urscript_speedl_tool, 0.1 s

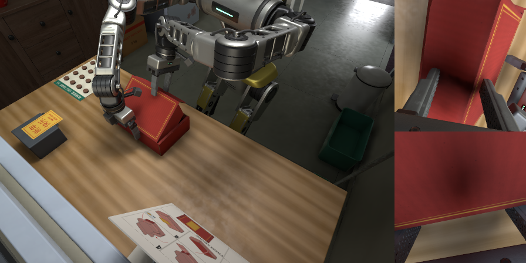R -253 647 510, 4 100 5, 79 0 -61, 104. L -124 538 596, -22 93 -29, -57 -36 -74, 51. Base. Camera 699, 1 79 61, 100 -1 0

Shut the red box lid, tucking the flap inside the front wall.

speedl(in_tool([0.000, 0.000, 0.000, 0.00, 0.00, 0.00]), a=5) # right
rq_move(15) # right
speedl(in_tool([-0.002, 0.011, 0.056, -0.20, -0.02, 0.00]), a=5) # left
rq_move(139) # left
set_base([0.000, 0.000, 0.00])
